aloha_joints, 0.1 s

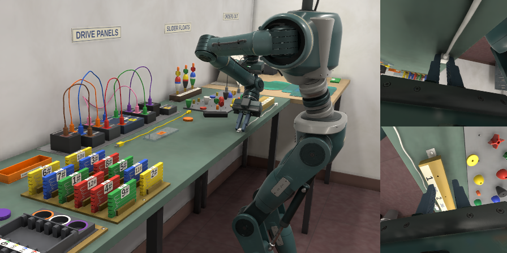R joints 109 66 -124 138 80 -84 -16, 300 -278 916, -1 -18 -98, 100 -4 0, 34. L joints 83 -13 -126 103 96 -98 28, 222 68 816, 0 71 -71, -100 0 0, 13. Torso joints 396. Base. Camera -287 1636 1282, 40 -87 -28, -90 -43 4
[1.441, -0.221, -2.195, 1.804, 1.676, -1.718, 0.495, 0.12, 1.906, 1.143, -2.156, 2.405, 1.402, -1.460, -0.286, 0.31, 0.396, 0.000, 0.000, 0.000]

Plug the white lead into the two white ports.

[1.449, -0.207, -2.188, 1.823, 1.675, -1.711, 0.494, 0.00, 1.901, 1.133, -2.156, 2.408, 1.398, -1.461, -0.273, 0.31, 0.396, 0.000, 0.000, 0.000]
